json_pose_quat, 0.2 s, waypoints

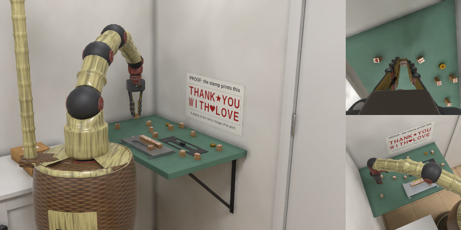R 808 -63 83, 0 0 -100, 43 -90 0, 21. Camera -1448 -416 723, 96 7 -28, 7 -100 1
{"arm": {"position": [0.808, -0.063, 0.083], "rotation": [0.000, 0.976, 0.219, 0.001], "gripper": 0.021}}

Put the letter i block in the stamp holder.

{"arm": {"position": [0.747, -0.082, 0.085], "rotation": [0.000, 1.000, -0.017, -0.004], "gripper": 0.010}}
